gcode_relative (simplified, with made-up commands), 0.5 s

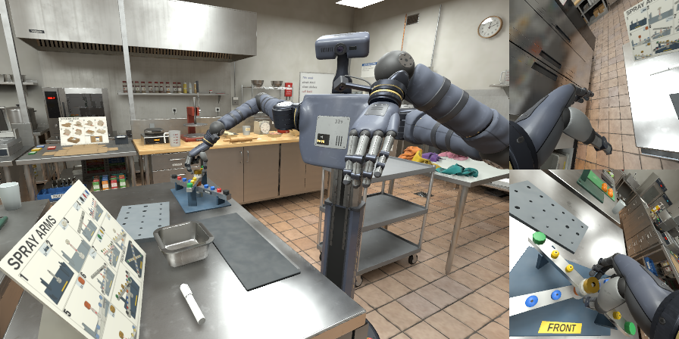R 236 -604 1042, -2 1 -100, 75 -66 -2, 40, tips 15 19 124, 24 74 125, 6 75 126, -10 40 66, -22 39 59. L 562 238 1249, 0 0 -100, -100 0 0, 96, tips 15 12 123, 21 -106 124, 4 -106 125, -13 -107 122, -28 -104 102. Base. Camera 1100 383 1392, -77 -58 -26, -60 80 1

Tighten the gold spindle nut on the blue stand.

T1 G91 G1 X-0.5 Y-0.5 Z-0.2 A-0.1 B-0.4 C23.6 S40.4
